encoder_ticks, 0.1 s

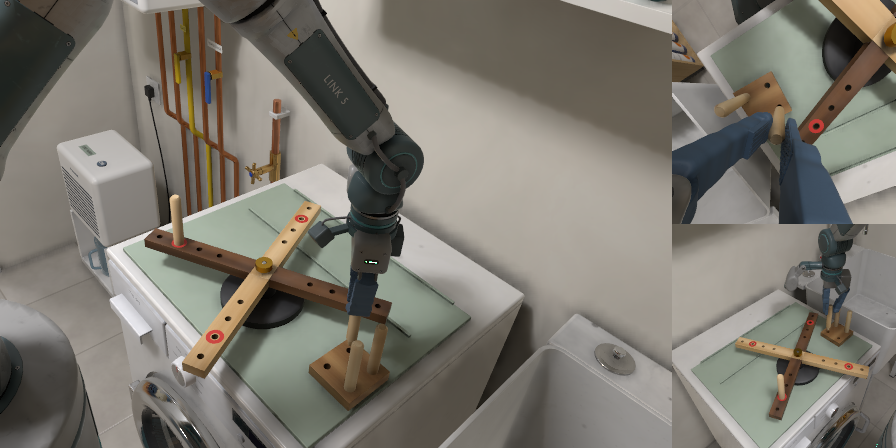R joints 29 33 106 0 40 25, 496 -259 140, 0 0 -100, 81 59 0, 16. Torso joints 255. Camera -27 -540 716, 67 43 -60, 60 -79 10
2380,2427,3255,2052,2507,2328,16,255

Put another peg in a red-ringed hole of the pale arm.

2361,2396,3239,2051,2556,2347,0,255
